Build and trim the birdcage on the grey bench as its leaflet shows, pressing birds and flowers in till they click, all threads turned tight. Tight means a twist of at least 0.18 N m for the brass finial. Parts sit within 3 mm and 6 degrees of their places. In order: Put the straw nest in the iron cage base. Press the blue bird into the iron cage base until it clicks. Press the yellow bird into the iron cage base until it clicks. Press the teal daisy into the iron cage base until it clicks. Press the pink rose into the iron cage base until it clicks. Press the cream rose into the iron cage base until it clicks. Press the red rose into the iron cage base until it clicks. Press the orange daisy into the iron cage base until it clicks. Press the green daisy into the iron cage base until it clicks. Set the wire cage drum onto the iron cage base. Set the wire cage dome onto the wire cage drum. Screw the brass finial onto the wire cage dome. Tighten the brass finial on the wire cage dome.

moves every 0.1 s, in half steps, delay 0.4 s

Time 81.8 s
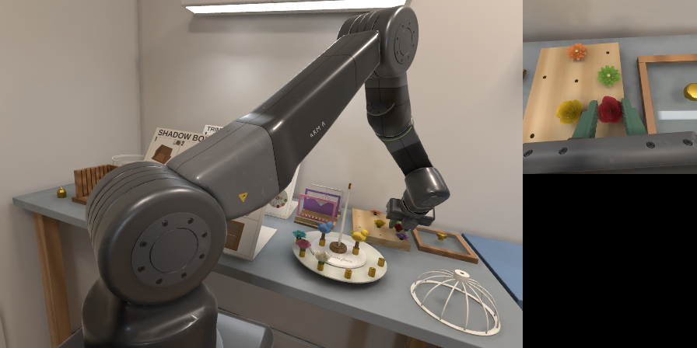C515 R615581436521573565595500470032e544470367

R452452421
R446458411
R444462407
R439468409
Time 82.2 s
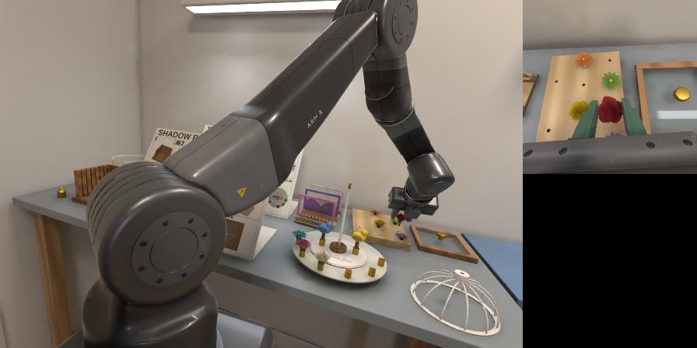C515 R613570433521573565595500470032e540462363

R435474411
R428484414
R423492418
R419500422
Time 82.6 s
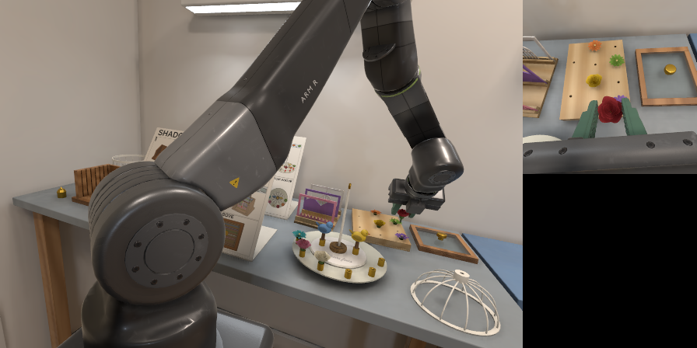C515 R602561415521573565595499470032e531448351

R414508426
R410518433
R409524438
R413532440
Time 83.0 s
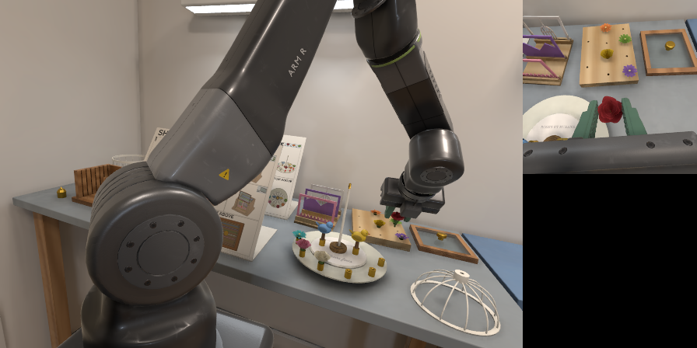C515 R587557396521573565595499470032e521438339

R418540446
R441542462
R467538477
R485522491
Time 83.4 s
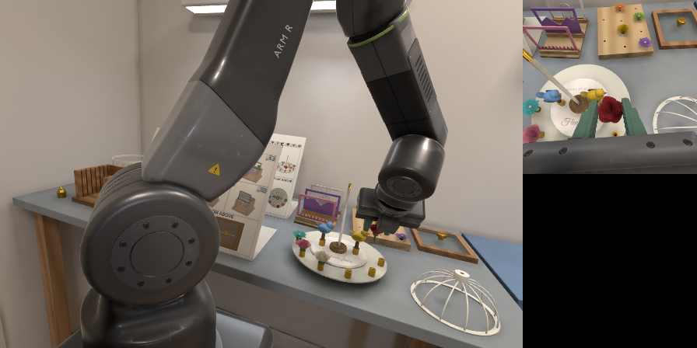C515 R568561381521573565595499470032e514433331

R494506499
hold
hold
R498506499500498500504
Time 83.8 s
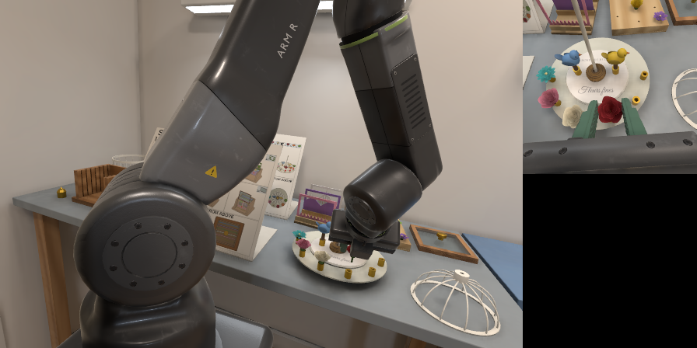C515 R555569373521573565595499470032e519435329

R498514499
R500520500
R500520500
R498520499
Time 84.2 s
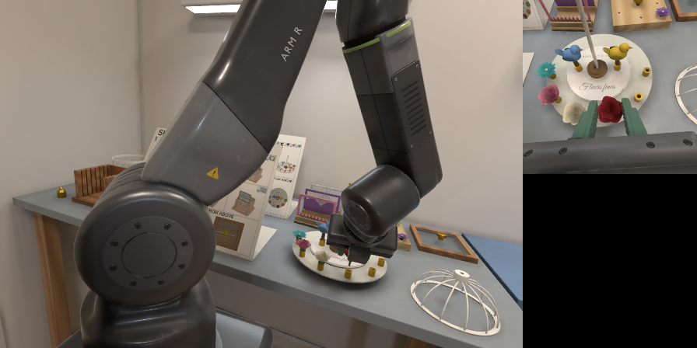C515 R554570372521573565595500470033e520435329

R497520501
R497518501
R498518499500500500500
R498518499
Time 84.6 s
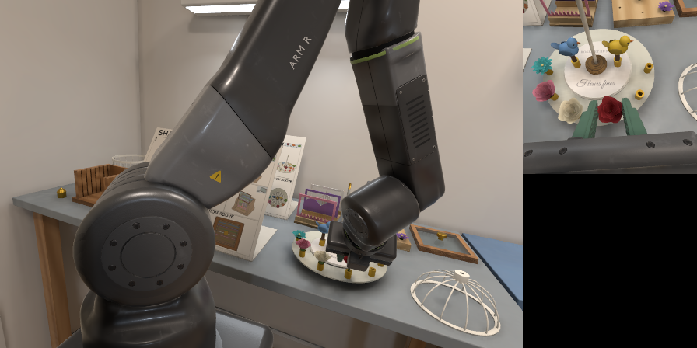C515 R554574372520573565596500471033e525438329

hold
hold
hold
R497506501
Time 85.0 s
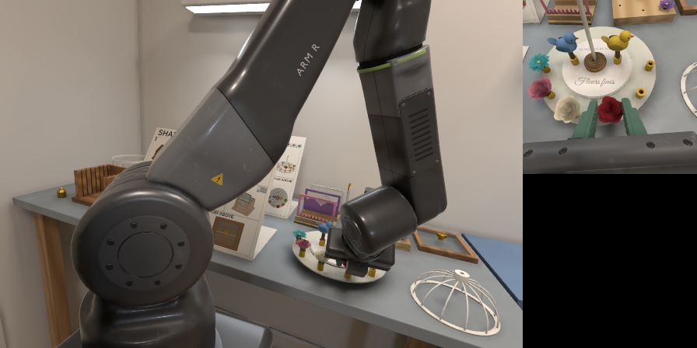C515 R554576372521572566596499471033e530441329

R497498501
R498496499
hold
hold
R498498499
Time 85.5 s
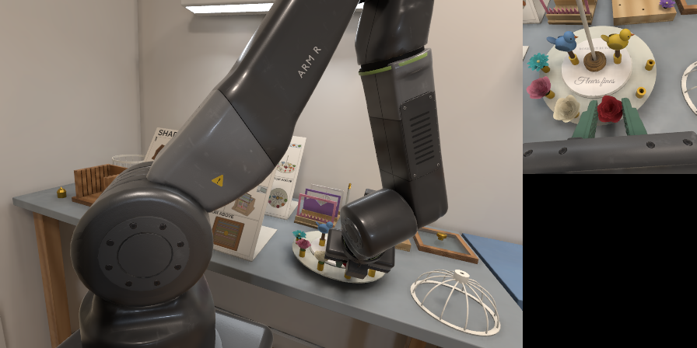C515 R554577372521572566596500471033e530441329

R498500499500500500511
hold
hold
hold
hold
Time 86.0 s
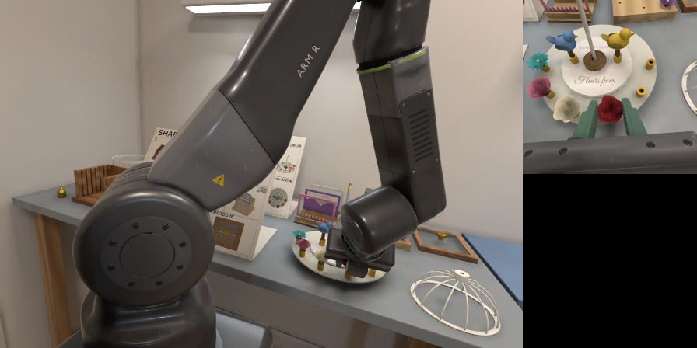C515 R554577372520573565596500471033e529440330

R497500501
hold
hold
R497480501
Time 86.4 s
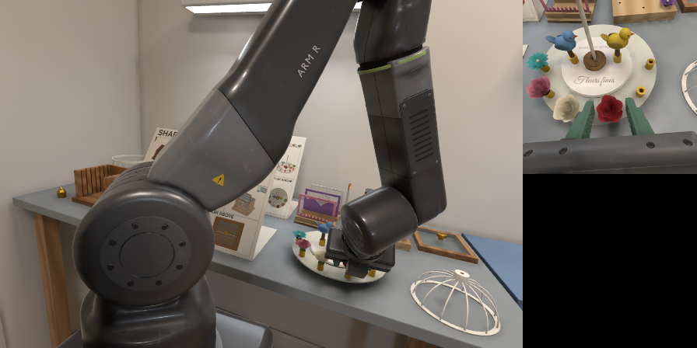C515 R554577372520573565596500471044e529441330

R502458501
R519436507
R540426515498500499503
R557436533497500501500
R565452551
R564474572497500501500
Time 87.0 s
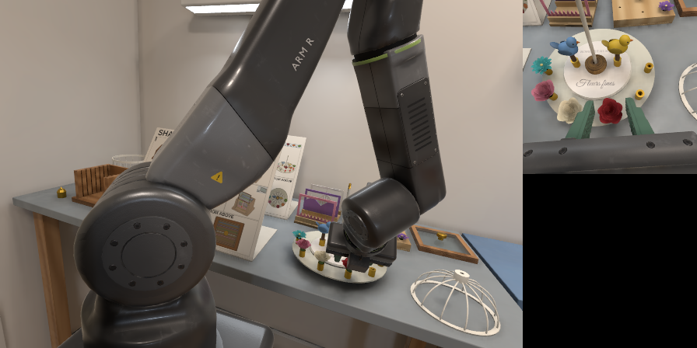C515 R554574372520573565596500471044e523437329

R557490584497500501500
R550500591
R547504592498502499500
R543508594
